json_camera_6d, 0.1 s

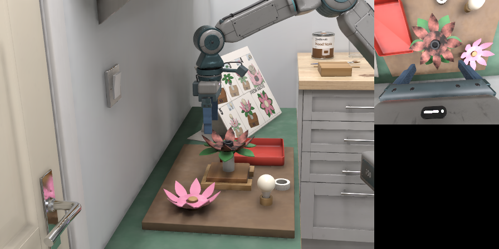R 65 -6 1443, 4 95 31, -18 31 -93, 110. Camera 634, -4 -95 -31
{"arm": {"position": [0.065, -0.006, 1.443], "rotation": [0.983, 0.016, -0.185, -0.181, 0.309, -0.934], "gripper": 0.110}}

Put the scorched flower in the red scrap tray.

{"arm": {"position": [0.066, -0.002, 1.444], "rotation": [0.983, 0.017, -0.185, -0.181, 0.309, -0.934], "gripper": 0.110}}
